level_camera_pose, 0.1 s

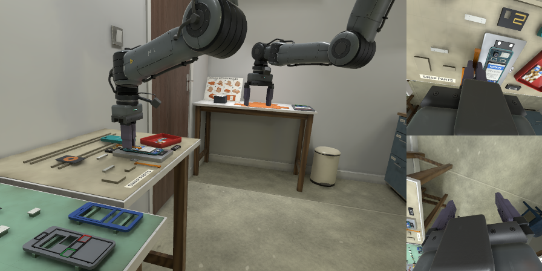R 238 103 1045, 0 100 0, 97 0 25, 94. L -223 214 726, 0 100 0, 27 0 96, 9. Base. Camera 268, 1 24 97, 100 -4 0
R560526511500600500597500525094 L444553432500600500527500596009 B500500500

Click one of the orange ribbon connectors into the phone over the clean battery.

L451554439500600500527500596000
